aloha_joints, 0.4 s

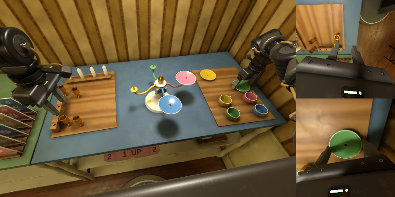R joints 84 40 -130 26 -62 36 -101, 568 -632 785, 0 0 -100, 13 -99 0, 93. L joints 134 32 -126 131 -59 21 -100, 411 234 1011, 0 0 -100, -97 24 0, 38. Torso joints 691. Base. Camera 123 -12 1378, 59 -9 -80, -16 -99 0
[2.330, 0.554, -2.200, 2.293, -1.023, 0.359, -1.747, 0.35, 1.467, 0.702, -2.273, 0.455, -1.088, 0.629, -1.758, 0.84, 0.691, 0.000, 0.000, 0.000]

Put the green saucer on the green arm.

[2.330, 0.555, -2.200, 2.294, -1.023, 0.358, -1.747, 0.35, 1.486, 0.712, -2.261, 0.476, -1.108, 0.609, -1.764, 0.75, 0.692, 0.000, 0.000, 0.000]
